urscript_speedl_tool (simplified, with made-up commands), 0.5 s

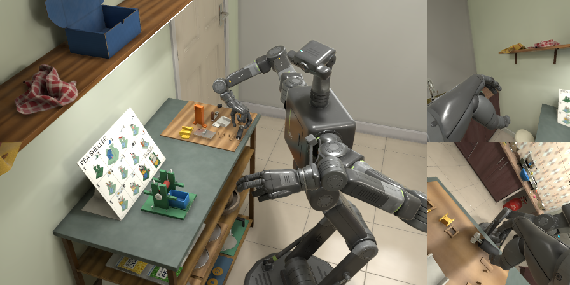R 86 1317 1921, -6 97 -24, 97 0 -22, 40, tips 15 19 124, 24 74 125, 7 74 125, -10 40 66, -22 39 59. L 72 874 972, -67 65 35, 73 50 47, 61, tips 15 -8 124, 24 -85 125, 6 -85 125, -10 -40 66, -21 -39 59. Base. Camera 1382, -2 59 80, 100 3 0

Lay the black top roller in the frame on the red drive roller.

right: speedl(in_tool([-0.003, 0.000, 0.011, 0.00, 0.00, 0.00]), a=5)
right: rq_move(149)
right: set_thumb([0.000, 0.000, 0.000])
right: set_index([0.000, 0.000, 0.000])
right: set_middle([0.000, 0.000, 0.000])
right: set_ring([0.000, 0.000, 0.000])
right: set_little([0.000, 0.000, 0.000])
left: speedl(in_tool([0.000, 0.000, 0.000, 0.00, 0.00, 0.00]), a=5)
left: rq_move(91)
left: set_thumb([0.000, 0.000, 0.000])
left: set_index([0.000, 0.000, 0.000])
left: set_middle([0.000, 0.000, 0.000])
left: set_ring([0.000, 0.000, 0.000])
left: set_little([0.000, 0.000, 0.000])
set_base([0.000, 0.000, 0.000])
